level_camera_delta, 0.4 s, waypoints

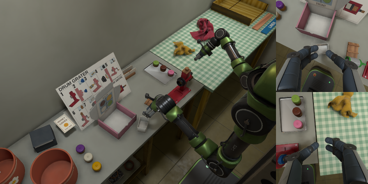R 419 1064 1194, -25 90 34, 70 -8 71, 16, tips 0 -17 145, 12 17 146, -12 17 147. L 62 1060 739, -47 87 16, 40 5 92, 19, tips 0 19 145, 12 -18 146, -12 -18 146. Base. Camera 1232, 1 77 64, 100 -1 0

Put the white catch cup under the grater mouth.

R500500500500500500499t500500500i500500500m500501500 L468556460509479509501t500500500i500500500m500500500 B500500500
